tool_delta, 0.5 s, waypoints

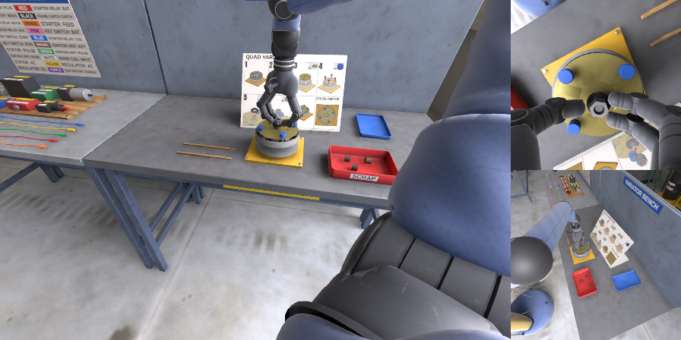R 80 368 709, -1 100 1, -75 -1 66, 28, tips 0 -26 159, 15 25 160, -15 25 160. Base. Head -43 39. Camera 482, 0 63 78, 100 0 0

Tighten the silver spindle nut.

R497501499500500394498t500500500i500499500m500499500 B500500501
